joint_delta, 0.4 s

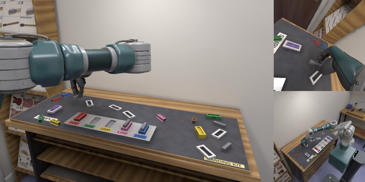R joints 86 33 -97 92 96 -44 -18, 554 28 79, 1 0 -100, 31 95 1, 8, tips 14 33 125, 24 54 126, 6 57 125, -10 41 58, -21 41 53. Torso joints 713. Base. Camera -243 -544 456, 89 30 -36, 32 -95 1

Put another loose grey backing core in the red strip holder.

R491635499655545475377492t501509497i499495498m500496498r500500500l500500500 T498 B500500500
